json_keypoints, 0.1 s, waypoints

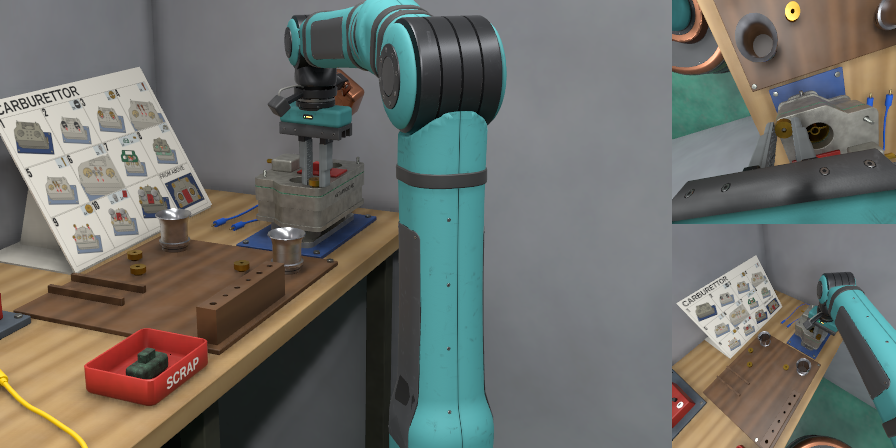R 607 -179 122, 0 0 -100, 88 47 0, 22. Camera -736 673 539, 80 -53 -30, -55 -83 0
{"arm": {"points": [607.3, -179.6, 242.4, 588.9, -189.3, 122.4, 626.0, -169.7, 122.4]}}

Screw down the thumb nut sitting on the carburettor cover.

{"arm": {"points": [607.2, -180.6, 242.5, 597.7, -177.5, 122.5, 616.8, -183.5, 122.5]}}
